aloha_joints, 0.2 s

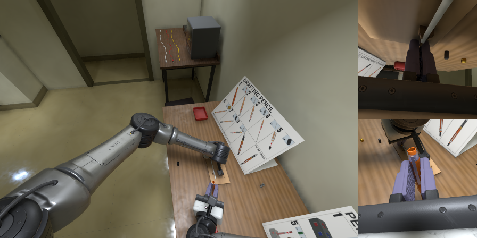R joints 73 6 -129 115 -18 -96 -76, 416 58 139, 92 33 -23, 38 -89 24, 12. L joints 63 24 -96 77 38 -81 -64, 596 186 29, 34 39 -85, -75 66 0, 2. Torso joints 387. Base. Camera 216 52 751, 46 43 -78, 68 -74 0
[1.103, 0.418, -1.671, 1.349, 0.668, -1.411, -1.124, 0.02, 1.281, 0.105, -2.249, 2.013, -0.310, -1.680, -1.319, 0.13, 0.387, 0.000, 0.000, 0.000]

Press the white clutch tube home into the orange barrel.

[1.101, 0.417, -1.672, 1.348, 0.667, -1.410, -1.122, 0.17, 1.279, 0.106, -2.251, 2.012, -0.311, -1.680, -1.318, 0.00, 0.388, 0.000, 0.000, 0.000]
